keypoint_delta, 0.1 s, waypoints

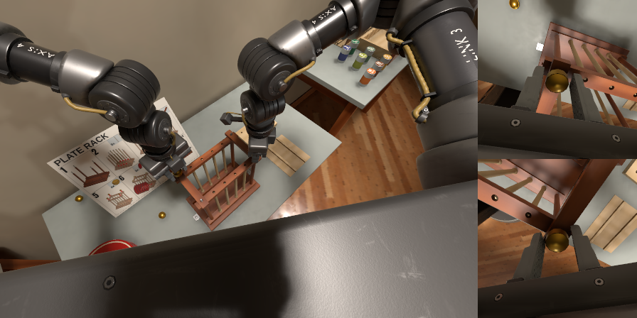R 50 506 298, 0 100 0, 6 0 100, 34. L -178 506 235, 0 100 0, 66 0 75, 34. Base. Head -11 61. Camera 1573, 0 88 48, 100 0 0

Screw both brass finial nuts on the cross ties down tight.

R500500501546500517457501480 L500500499453500513545500488 B500500499
